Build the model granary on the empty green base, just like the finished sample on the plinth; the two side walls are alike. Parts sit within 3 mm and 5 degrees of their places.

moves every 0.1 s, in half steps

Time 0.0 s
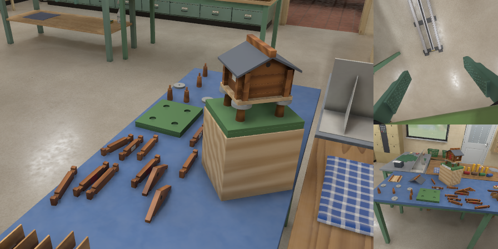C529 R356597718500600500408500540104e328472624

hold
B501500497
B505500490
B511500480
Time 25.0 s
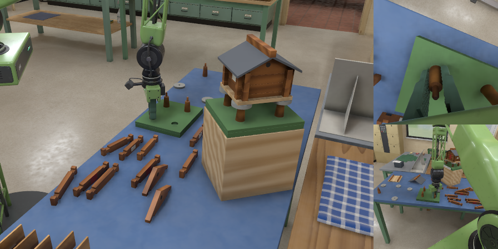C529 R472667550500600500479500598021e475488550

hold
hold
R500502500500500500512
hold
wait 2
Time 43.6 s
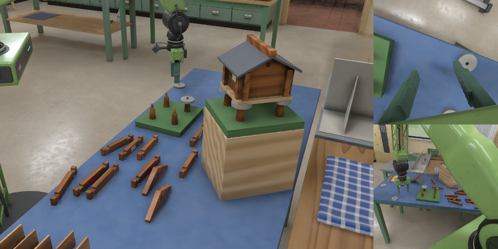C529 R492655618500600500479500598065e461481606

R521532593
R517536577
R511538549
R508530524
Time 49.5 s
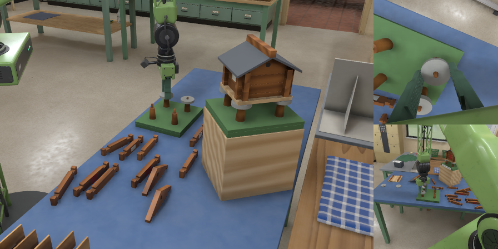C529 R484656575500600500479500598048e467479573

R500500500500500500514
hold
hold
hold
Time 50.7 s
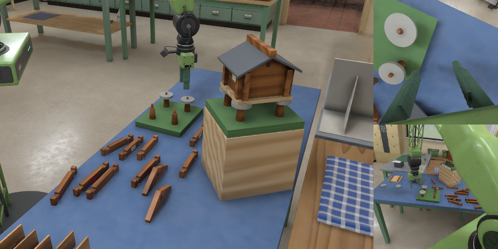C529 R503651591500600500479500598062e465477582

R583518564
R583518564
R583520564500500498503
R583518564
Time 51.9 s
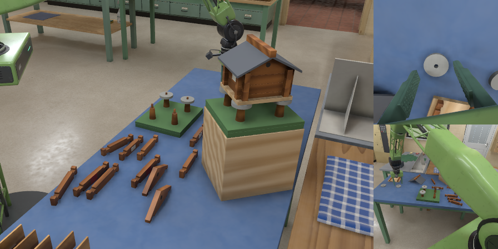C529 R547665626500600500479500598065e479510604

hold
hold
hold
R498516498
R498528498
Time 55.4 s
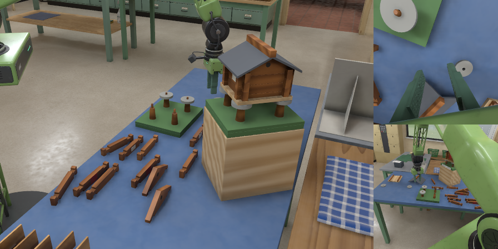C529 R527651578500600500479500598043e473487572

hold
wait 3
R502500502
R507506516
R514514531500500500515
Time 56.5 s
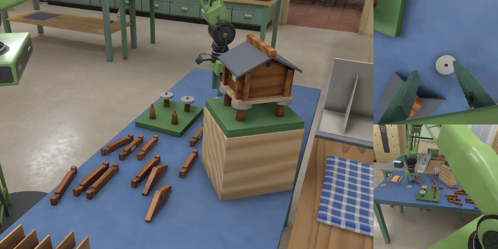C529 R535659594500600500479500598064e477495582

R521540543
R512536523
R505520508
R502506502
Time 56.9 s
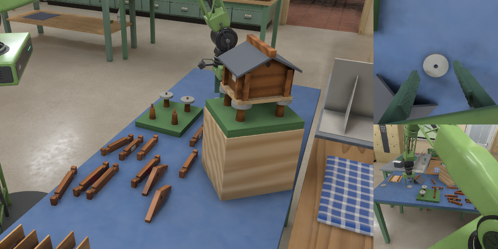C529 R537665598500600500479500598064e480503586

hold
hold
R500516500
R498528500
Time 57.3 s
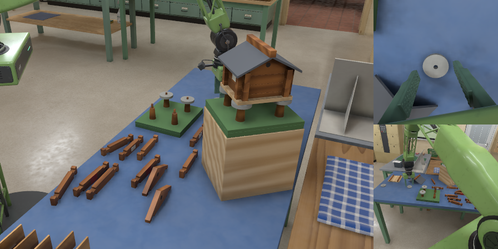C529 R537667598500600500479500598064e480503586

R500532500
R500524500
R500514500
R500508500
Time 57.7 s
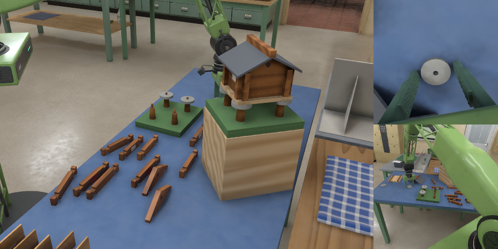C529 R537672598500600500479500598064e482508587

hold
hold
R500500500500500500479
hold
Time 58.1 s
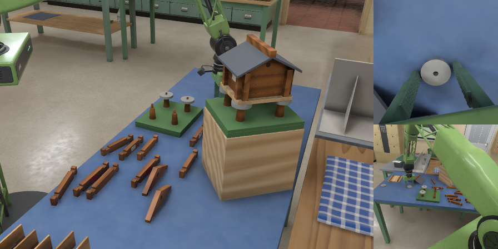C529 R537672598500600500479500598057e482508587

hold
hold
hold
hold
R500478498500500500490
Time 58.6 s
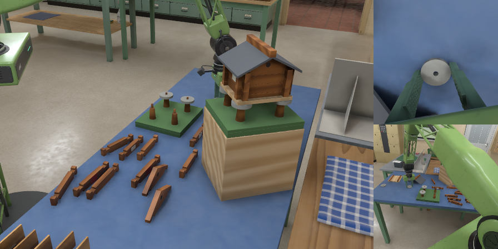C529 R537672598500600500479500598051e482508587

R497456492
R490442473
R483446451
R475452428
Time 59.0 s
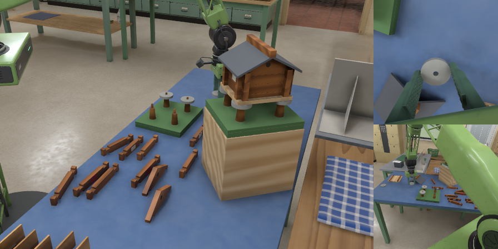C529 R535660590500600500479500598051e478498582

R468460414
R463468406
R459474407
R452476411
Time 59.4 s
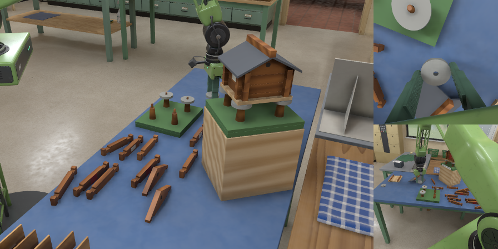C529 R527653570500600500479500598051e474488568

R444476416
R434474422
R427476429
R421476437
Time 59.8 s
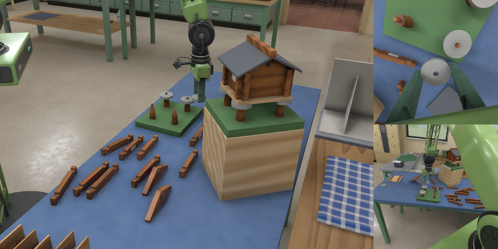C529 R512648554500600500479500598051e469479555

R418478442
R418482448
R425492453
R445506466
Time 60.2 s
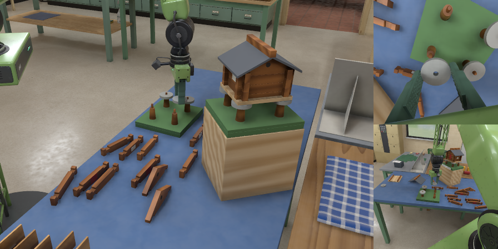C529 R495645542500600500479500598051e463472546

R466518478
R485516491
hold
hold
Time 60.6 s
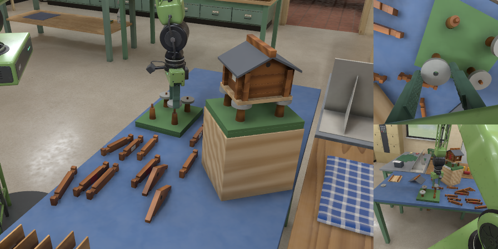C529 R493648541500600500479500598051e463473543

hold
R500508500
R500516500
R500518500
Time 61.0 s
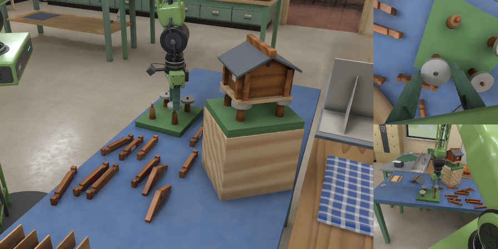C529 R493650541500600500479500598051e464474543

R500516500
R500512500
R502514500
R500520500
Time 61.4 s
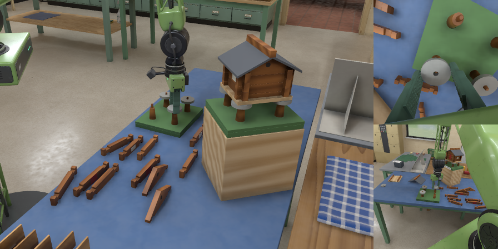C529 R493653541500600500479500598051e466477543

R500526500
R500520500
hold
hold
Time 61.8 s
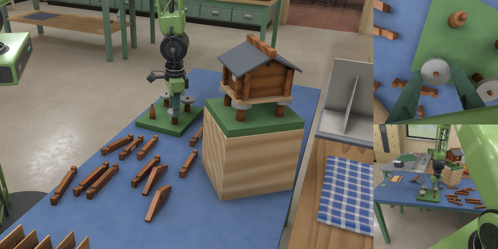C529 R493656541500600500479500598051e469480543

hold
R500504500500500500511
hold
R500502500
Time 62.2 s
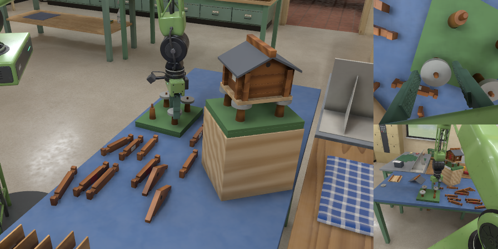C529 R493657541500600500479500598062e469480543

hold
R500488502
R504468506
R513452517
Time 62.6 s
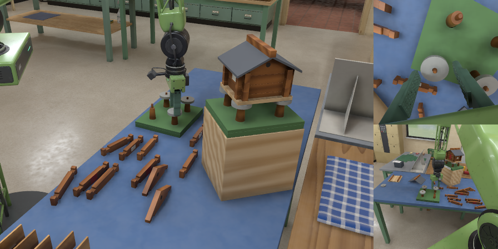C529 R493652542500600500479500598062e467478543

R526450534
R544464553
R559480570
R564496580
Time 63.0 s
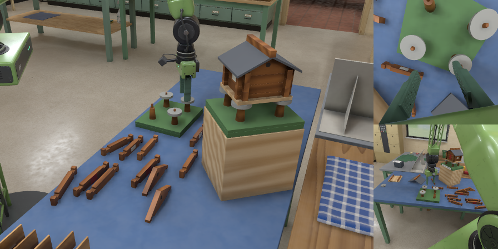C529 R503645554500600500479500598062e464473553

R566510584
R566514584
R566516582
R564518582
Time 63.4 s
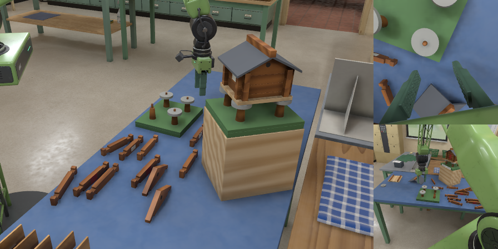C529 R517648572500600500479500598062e468479567

R564518584
R560518588
R558518588
R554518588
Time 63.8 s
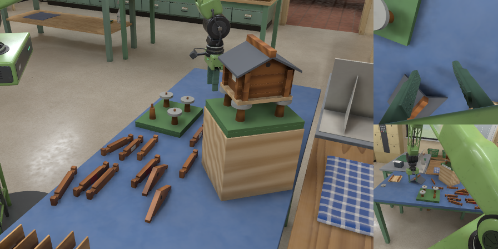C529 R530652592500600500479500598062e473488580

R552518591
R549518593500500498503
R547518595500500498503
R543518595
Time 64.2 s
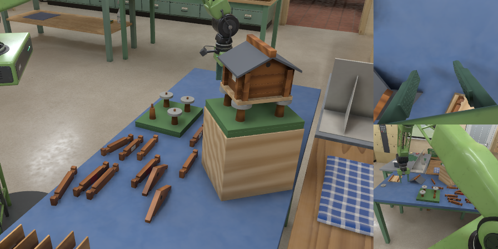C529 R540656612500600499479501598065e475498593

R541518597
R537518598
R537518598
R535518598
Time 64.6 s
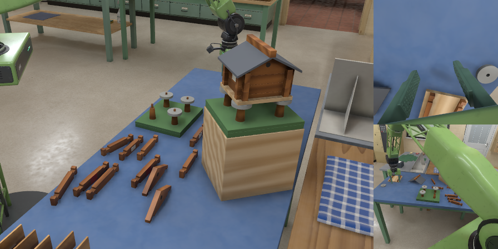C529 R548660634500600499479501598065e477508607

R535518600
R533518600
R531518598
R528516586
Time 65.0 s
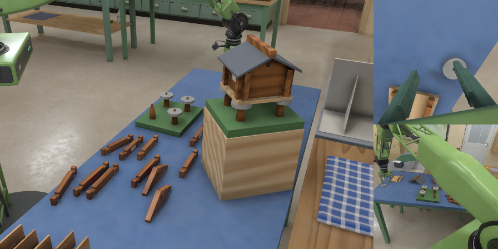C529 R555664655500600499479501598065e477521620

R523512569
R515506543
R505504518
hold
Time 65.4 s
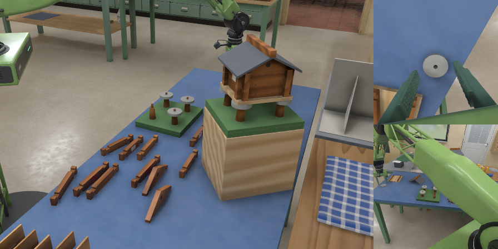C529 R557665663500600500479501598065e477528626

hold
hold
R502514500
R502528500
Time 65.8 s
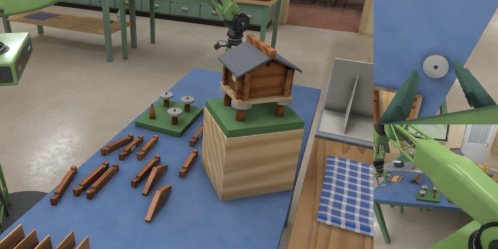C529 R557667663500600500479500598065e477528626

R502532500
R500524500
R500516500
R500510500
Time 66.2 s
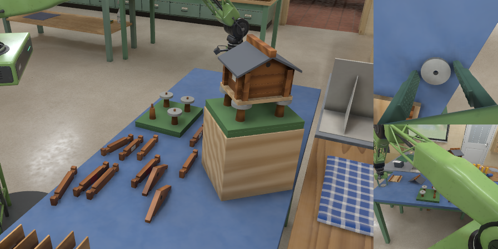C529 R558672663500600500479500598065e479532626

hold
R500500500500500500478
hold
hold
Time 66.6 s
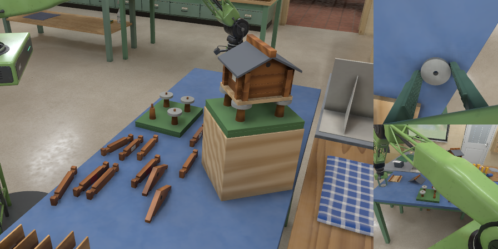C529 R558672663500600500479500598052e479533626

hold
hold
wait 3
R498478496
R495454490
